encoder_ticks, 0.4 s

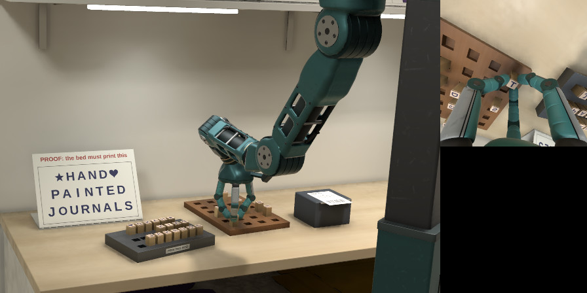R joints 20 26 73 -41 -100 -91, 464 -219 47, 0 0 -100, 44 90 0, 17, tips 0 -17 152, 14 8 152, -15 9 152. Torso joints 751. Base. Camera -545 1348 649, 55 -81 -22, -82 -57 5
2280,2341,2876,1584,909,1008,17,0,-17,152,14,8,152,-15,9,152,751,0,0,2048

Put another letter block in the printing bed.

2276,2350,2946,1572,841,982,3,0,-12,150,7,4,149,-8,5,149,751,0,0,2048
